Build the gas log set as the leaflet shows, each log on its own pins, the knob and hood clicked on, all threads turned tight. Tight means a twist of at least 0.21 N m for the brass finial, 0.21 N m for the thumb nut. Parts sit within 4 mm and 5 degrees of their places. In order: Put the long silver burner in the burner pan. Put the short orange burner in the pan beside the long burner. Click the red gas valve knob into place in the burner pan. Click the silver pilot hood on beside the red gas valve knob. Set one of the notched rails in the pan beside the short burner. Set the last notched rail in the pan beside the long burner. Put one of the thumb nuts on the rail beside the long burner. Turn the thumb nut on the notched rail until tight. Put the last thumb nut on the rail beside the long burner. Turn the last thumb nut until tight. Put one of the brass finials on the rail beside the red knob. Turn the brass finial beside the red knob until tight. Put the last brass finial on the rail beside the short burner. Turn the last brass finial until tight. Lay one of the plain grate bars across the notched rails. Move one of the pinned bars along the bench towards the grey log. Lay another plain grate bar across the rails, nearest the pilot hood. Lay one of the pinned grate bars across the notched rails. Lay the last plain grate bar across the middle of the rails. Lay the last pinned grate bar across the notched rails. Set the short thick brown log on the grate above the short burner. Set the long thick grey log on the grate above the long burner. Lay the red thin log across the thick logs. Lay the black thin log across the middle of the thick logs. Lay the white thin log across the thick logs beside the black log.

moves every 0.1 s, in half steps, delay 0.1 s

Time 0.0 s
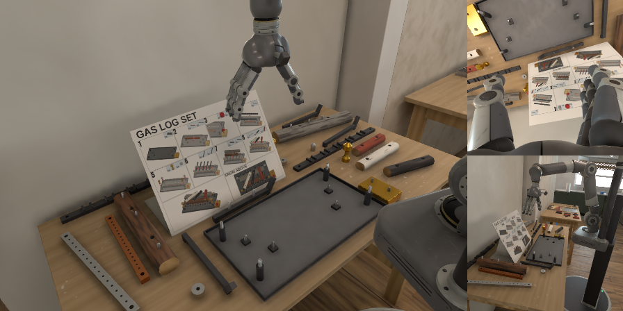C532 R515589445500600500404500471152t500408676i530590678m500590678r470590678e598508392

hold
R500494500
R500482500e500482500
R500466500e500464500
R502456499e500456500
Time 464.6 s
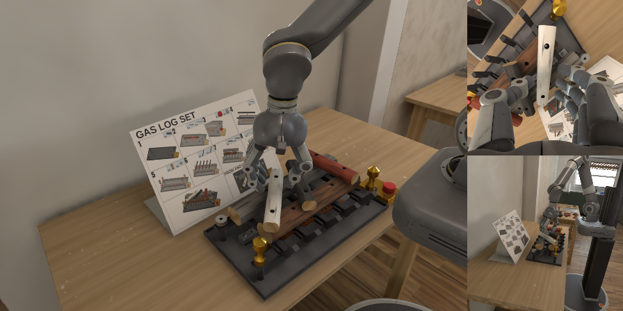C532 R517614400494600501401494516048t500464676i530535678m500535678r470535678e603489407

R524462495
R524464495500500496500
R522468495e526492474
R520474496498500496500e530500509
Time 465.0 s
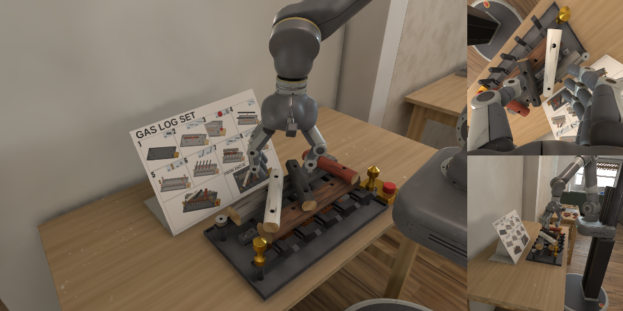C532 R522606399496600501401496516078t500448676i530550678m500550678r470550678e609485397

R523476497498500496500e531506533
R523474497e532508541
R522474495498500496500e530510542
R522476495e526510532
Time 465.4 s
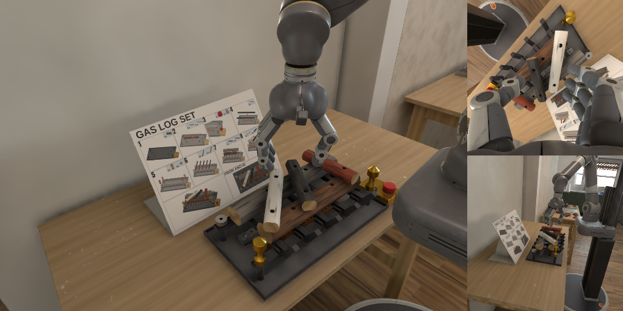C532 R527600398498600500401498516079t500448676i530550678m500550678r470550678e617487405

R518478497e522508521
R512486497501500497500e511504511
Re501500502
hold
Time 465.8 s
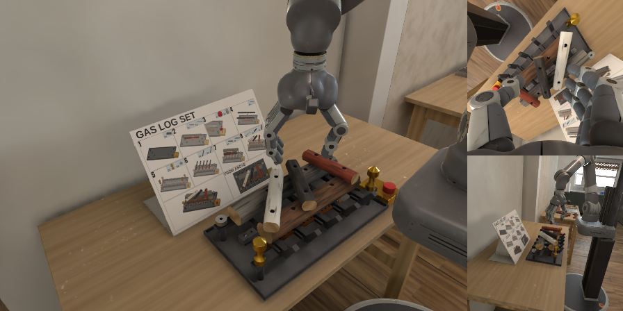C532 R530596398499600500401499516079t500448676i530550678m500550678r470550678e620488409

hold
hold
hold
hold
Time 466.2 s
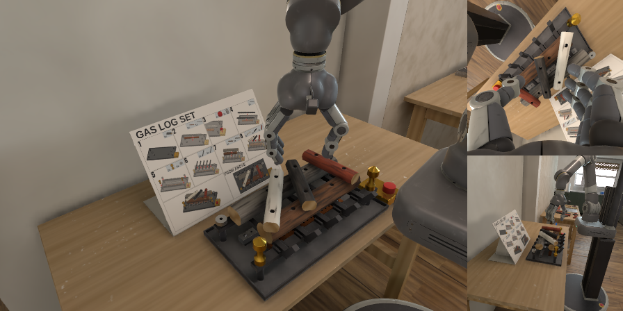C532 R530596398500600500401500516079t500448676i530550678m500550678r470550678e620488408

hold
hold
hold
hold
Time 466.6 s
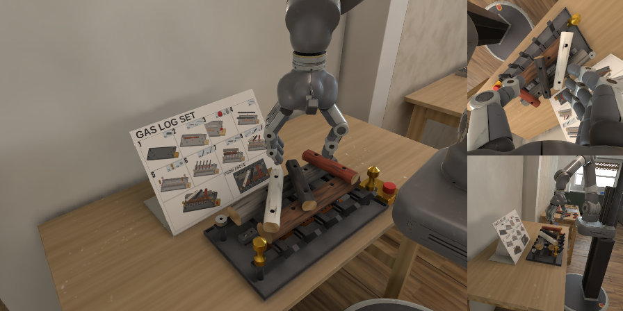C532 R530596398500600500401500516079t500448676i530550678m500550678r470550678e620488408

hold
hold
hold
hold
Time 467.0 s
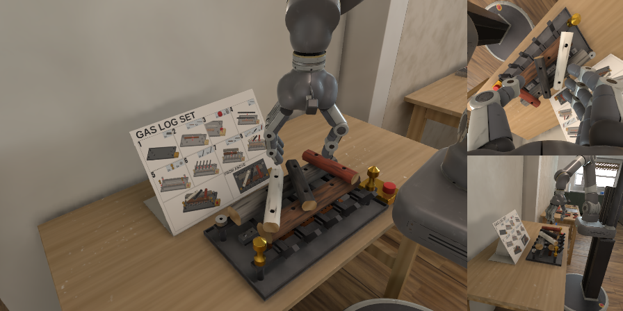C532 R530596398500600500401500516079t500448676i530550678m500550678r470550678e620488408

done
